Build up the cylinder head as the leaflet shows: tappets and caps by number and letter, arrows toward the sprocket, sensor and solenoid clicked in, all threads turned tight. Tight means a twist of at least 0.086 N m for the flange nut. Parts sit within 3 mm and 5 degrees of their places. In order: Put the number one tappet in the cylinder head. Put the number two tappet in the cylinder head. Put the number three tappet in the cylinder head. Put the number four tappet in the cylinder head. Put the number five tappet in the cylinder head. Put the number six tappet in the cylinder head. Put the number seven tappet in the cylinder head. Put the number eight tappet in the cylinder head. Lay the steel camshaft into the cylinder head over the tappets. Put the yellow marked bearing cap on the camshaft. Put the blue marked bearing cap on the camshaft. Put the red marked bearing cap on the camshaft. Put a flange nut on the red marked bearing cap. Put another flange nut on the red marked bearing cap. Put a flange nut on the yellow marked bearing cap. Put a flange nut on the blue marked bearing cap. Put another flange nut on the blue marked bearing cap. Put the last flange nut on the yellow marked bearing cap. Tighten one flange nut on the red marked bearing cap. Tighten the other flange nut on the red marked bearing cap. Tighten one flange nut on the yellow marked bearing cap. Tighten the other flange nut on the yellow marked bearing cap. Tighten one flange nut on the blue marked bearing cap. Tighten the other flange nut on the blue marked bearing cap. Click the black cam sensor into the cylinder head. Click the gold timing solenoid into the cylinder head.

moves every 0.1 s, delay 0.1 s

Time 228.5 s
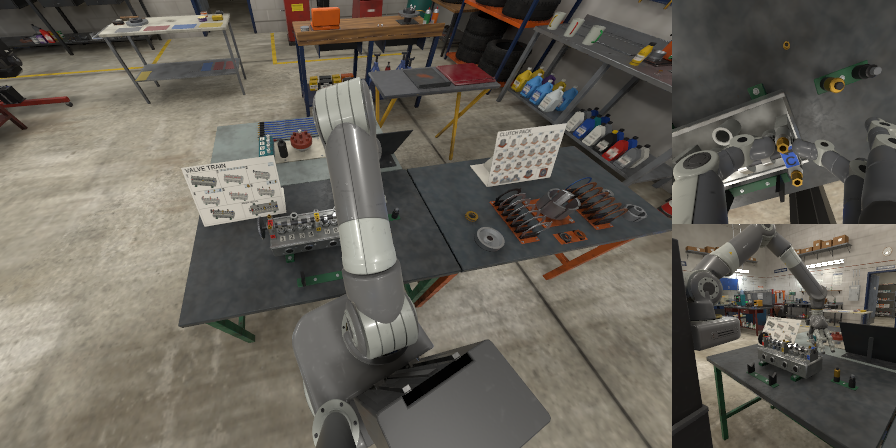C554 R528691417500600500598500479020t500477658i530612667m500520660r470612666e506553350 E474555

R500497500i500509492r500509493
R500492500i500507495
R500488500
R500486500r500501499
R500489500
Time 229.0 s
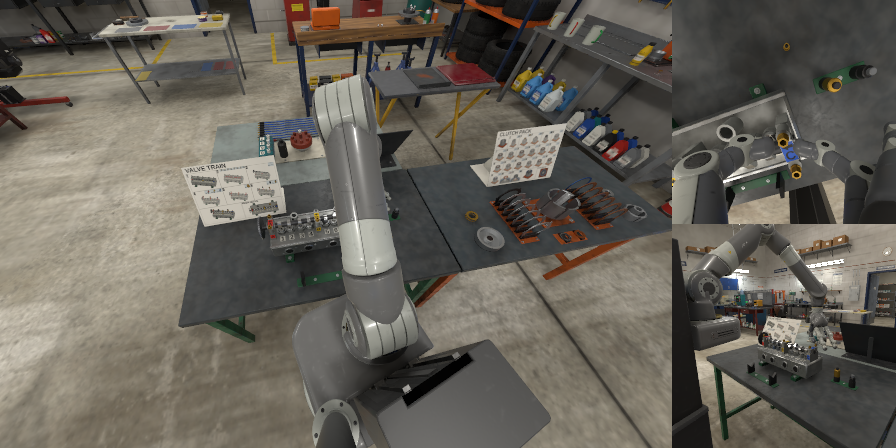C554 R528688418500600500598500480021t500477658i530624657m500521660r470624657e506551349 E474555

R500495500
R500499500
Rr500502498
hold
R501498502500499500500
R501495505500498500500
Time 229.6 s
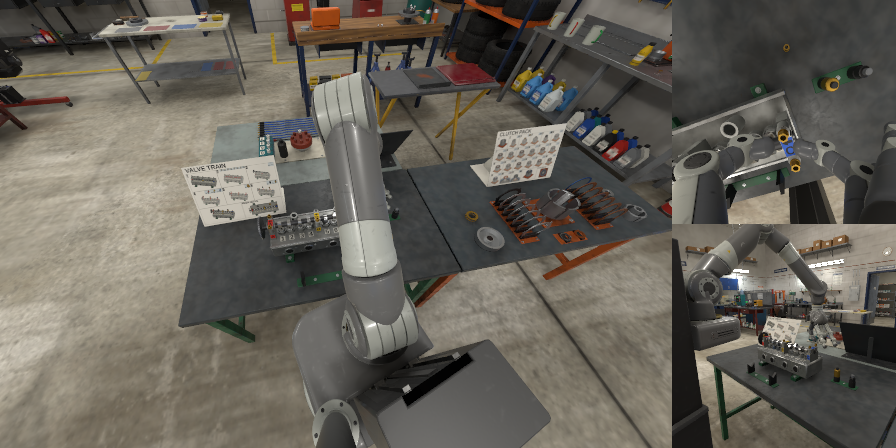C554 R528685417500600500598500480021t500477658i530624657m500521660r470623659e506550348 E474555

R503493513500494500500t500499500m500502500r500503497
R505492525500487500500
R507495537500481500500m500501500
R509499544500476500500
R508507544500472500500
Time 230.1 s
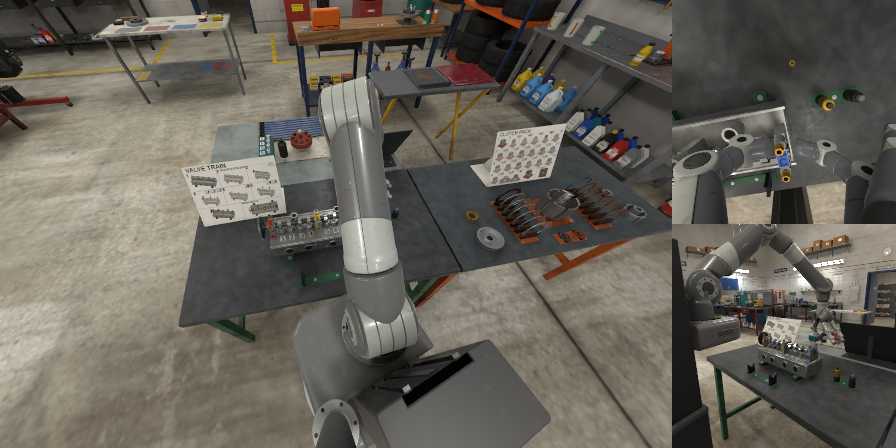C554 R531682428500600500600500499023t500476658i530624657m500523660r470622659e509554352 E474555

R508516540500471500500
R506528533501471500500
R505540526501471501500
R504548519501471500500
R503554514501472500500
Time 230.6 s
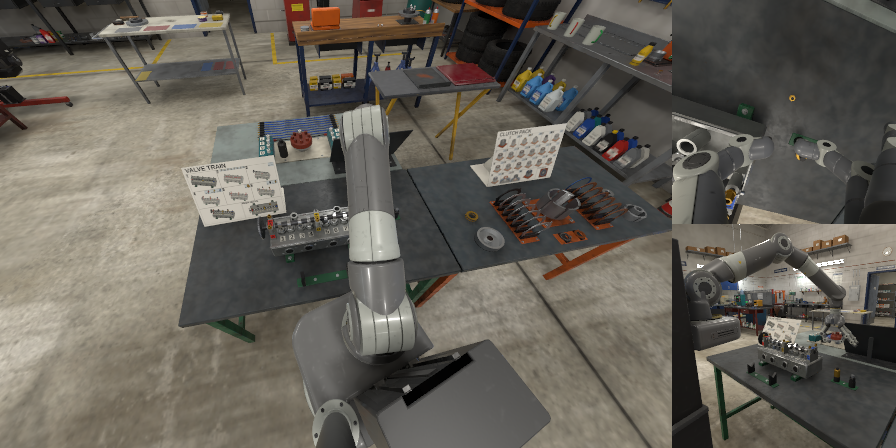C554 R534694449500600499586501552024t500476658i530624657m500522660r470622659e518574366 E474555

R501554511502474501500
R501551509502476500500
R501544508501480500500
R501537506501485500500
R501528504501490500500
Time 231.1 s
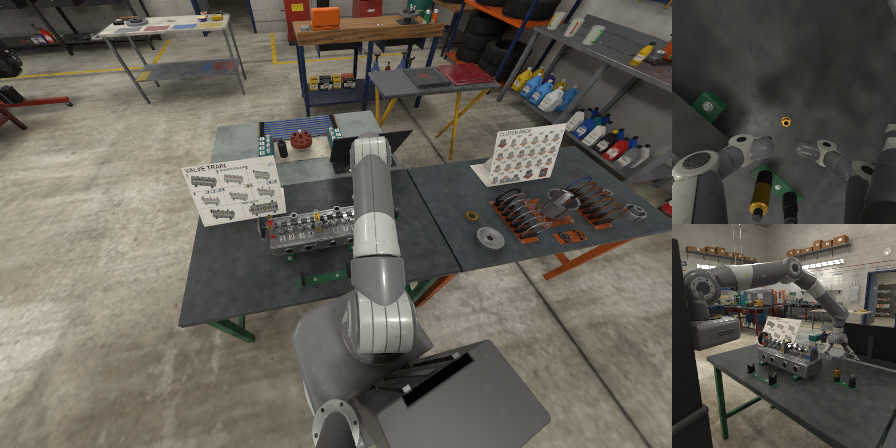C554 R536721455500600499552501586024t500476658i530624657m500522660r470622659e525597374 E474555

R500519501
R499510500501499500500
R499504500
hold
hold
